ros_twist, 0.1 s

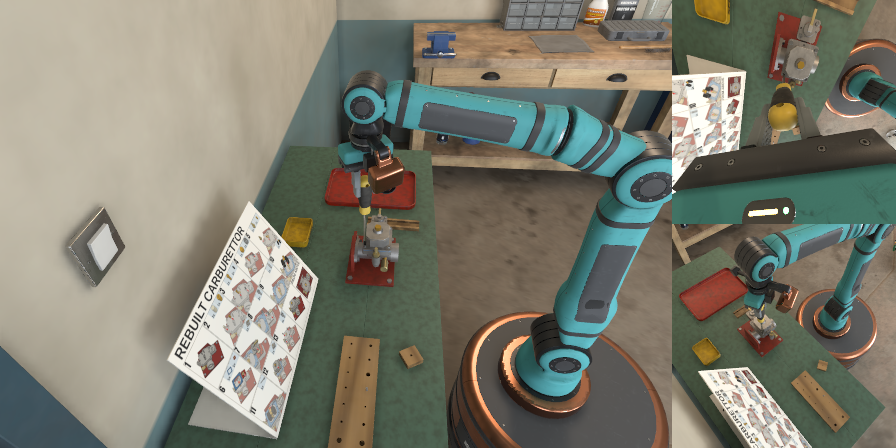R 612 123 290, 0 0 -100, -73 -69 0, 31. Camera 338 846 871, 33 -67 -66, -91 -41 -4

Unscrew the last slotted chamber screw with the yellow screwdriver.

twist: {linear: {x: 0.001, y: -0.001, z: 0.000}, angular: {x: 0.07, y: 0.06, z: -2.02}}
gripper: {position: 0.022}
